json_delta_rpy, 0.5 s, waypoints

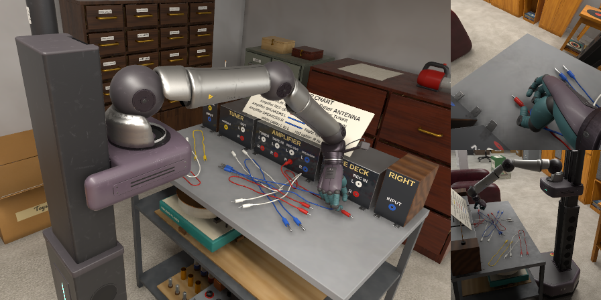R 627 -262 27, 27 -34 -90, -95 -25 -19, 13, tips 18 27 106, 17 67 107, 7 44 75, -10 40 66, -22 39 59. Base. Camera -328 -666 697, 63 63 -46, 73 -68 6

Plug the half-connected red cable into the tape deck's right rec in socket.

{"arm": {"position": {"x": 2.1, "y": -10.5, "z": -30.0}, "rotation": {"roll": -0.1, "pitch": -0.1, "yaw": 0.4}, "thumb": {"thumb_x": -0.3, "thumb_y": -0.8, "thumb_z": 0.1}, "index": {"index_x": -0.2, "index_y": -0.2, "index_z": 0.0}, "middle": {"middle_x": 0.0, "middle_y": 0.1, "middle_z": 0.2}, "ring": {"ring_x": 0.0, "ring_y": 0.0, "ring_z": 0.1}, "little": {"little_x": 0.0, "little_y": 0.2, "little_z": 0.0}}}
